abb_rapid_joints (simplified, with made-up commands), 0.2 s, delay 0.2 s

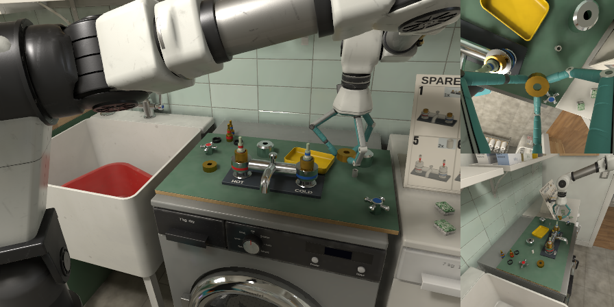R joints 62 124 -89 93 -75 66 -80, 155 -697 942, 0 1 -100, -68 -73 0, 37, tips 0 -25 166, 22 13 166, -21 12 166. Torso joints 394. Base. Camera -461 -253 1383, 85 -21 -48, -27 -96 -6
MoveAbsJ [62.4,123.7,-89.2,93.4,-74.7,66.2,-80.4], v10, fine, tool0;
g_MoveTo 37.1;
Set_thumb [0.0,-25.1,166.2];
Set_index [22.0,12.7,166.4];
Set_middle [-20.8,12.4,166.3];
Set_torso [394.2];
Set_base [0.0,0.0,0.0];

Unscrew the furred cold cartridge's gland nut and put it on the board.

MoveAbsJ [58.5,120.3,-96.3,88.9,-70.7,56.5,-40.6], v150, fine, tool0;
g_MoveTo 22.5;
Set_thumb [0.0,-15.1,162.2];
Set_index [8.0,4.7,158.4];
Set_middle [-6.8,5.1,158.9];
